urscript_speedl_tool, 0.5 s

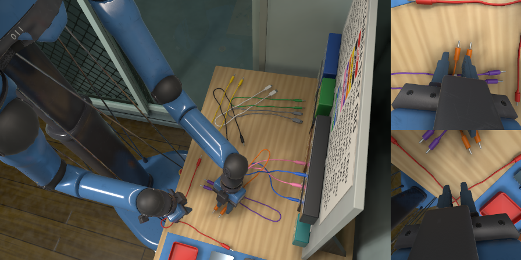R -206 1060 284, 24 95 17, 56 0 -83, 20. L -76 1107 296, -22 94 -27, -76 0 65, 28. Base. Camera 1156, -14 87 47, 99 16 0

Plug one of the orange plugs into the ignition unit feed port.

speedl(in_tool([0.000, 0.000, 0.000, 0.00, 0.00, 0.00]), a=5) # right
rq_move(201) # right
speedl(in_tool([-0.015, 0.001, 0.057, 0.01, 0.00, -0.05]), a=5) # left
rq_move(191) # left
set_base([0.000, 0.000, 0.000])
